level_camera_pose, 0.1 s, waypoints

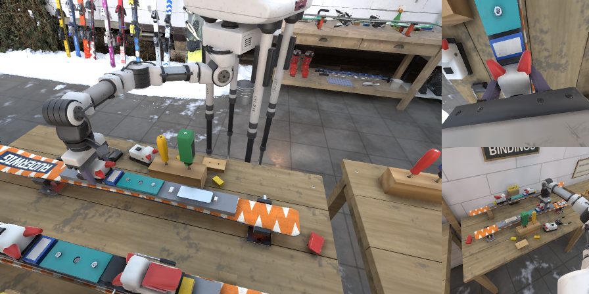R -370 503 417, -1 100 1, -22 0 -98, 56. Base. Camera 604, 2 67 74, 100 -3 0
R408626354499600501478500402056 B500500500

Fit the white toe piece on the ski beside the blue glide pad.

R408626354500600500477500403066
